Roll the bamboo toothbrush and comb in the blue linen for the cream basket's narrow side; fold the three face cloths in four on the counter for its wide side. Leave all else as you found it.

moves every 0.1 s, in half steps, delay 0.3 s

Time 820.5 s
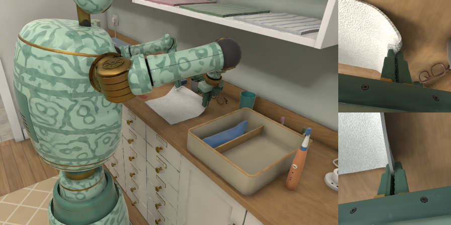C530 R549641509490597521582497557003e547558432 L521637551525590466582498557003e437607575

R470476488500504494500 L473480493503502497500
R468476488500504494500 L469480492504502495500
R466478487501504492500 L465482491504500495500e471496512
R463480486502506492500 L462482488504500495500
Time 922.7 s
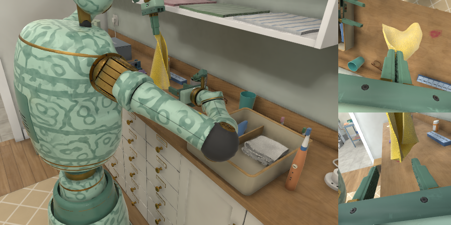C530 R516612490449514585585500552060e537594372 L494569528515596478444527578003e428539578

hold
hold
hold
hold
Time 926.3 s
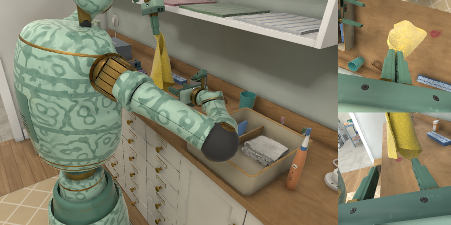C530 R516612490449514585585500552060e537594372 L494569528515596478444527578003e428539578

hold
hold
hold
hold
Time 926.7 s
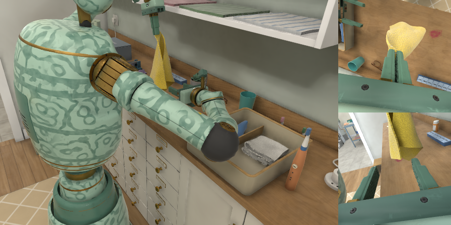C530 R516612490449514585585500552060e537594372 L494569528515596478444527578003e428539578

hold
hold
hold
hold
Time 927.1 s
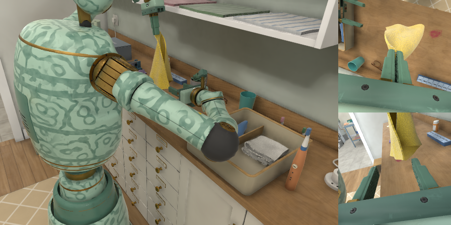C530 R516612490449514585585500552060e537594372 L494569528515596478444527578003e428539578

hold
hold
hold
hold
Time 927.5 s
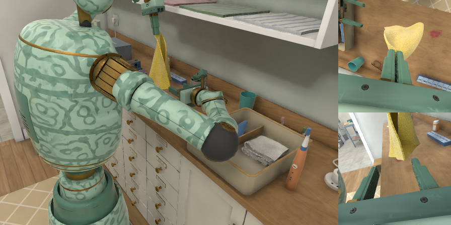C530 R516612490449514585585500552060e537594372 L494569528515596478444527578003e428539578

hold
hold
hold
hold
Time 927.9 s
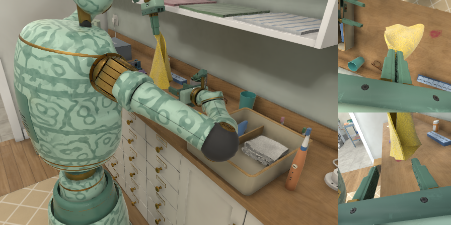C530 R516612490449514585585500552060e537594372 L494569528515596478444527578003e428539578

hold
hold
hold
hold
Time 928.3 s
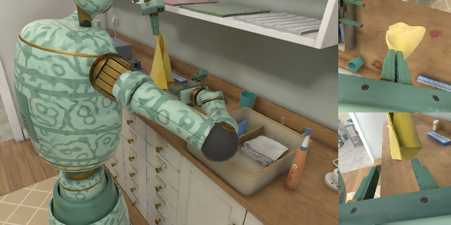C530 R516612490449514585585500552060e537594372 L494569528515596478444527578003e428539578

hold
hold
hold
R499504502
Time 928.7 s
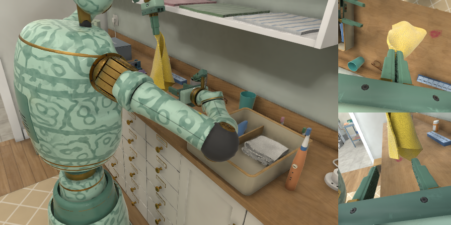C530 R516612490449514585585500552060e537594372 L494569528515596478444527578003e428539578

R503508511497494503500
R507514523494488506497
R509518530493486508500
R507520532491486510500
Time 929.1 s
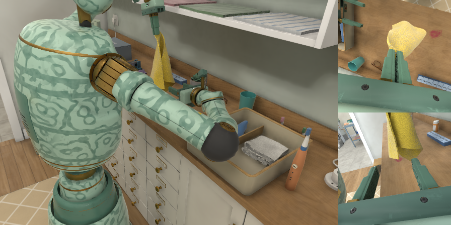C530 R516612490448515584585501552060e537595374 L494569528515596478444527578003e428539578

R502520534490482511500
R497520537489480513497
R492520537487478513500
R486520537485474514496
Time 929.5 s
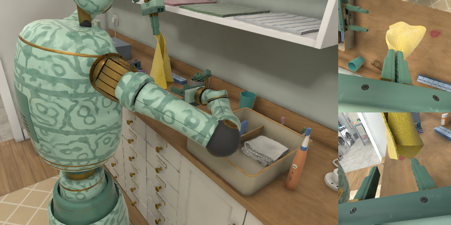C530 R518616497438515577578510561057e542599386 L494569528515596479444526578003e428539577

R478516535484474516500
R468512534486476517492
R459510529489480513500
R453508523491484510496
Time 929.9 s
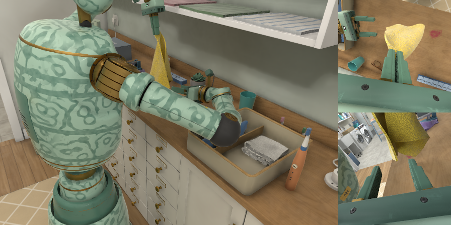C530 R516620505423514562564525573050e545602403 L494569528515596479444526578003e428539577

R452506518494488506500 L499502497
R458506518497494503500
R465506518e500496519
R470506515500500500496e499496515
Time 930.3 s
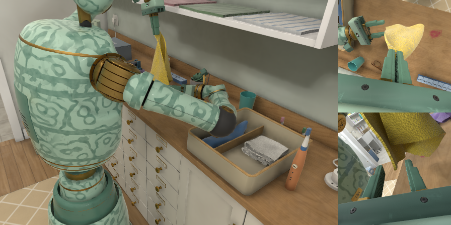C530 R508621511414511550551536578038e546604412 L494569529515596478444526578003e428539577

R473504512
R477504512
R487504506
R496502501
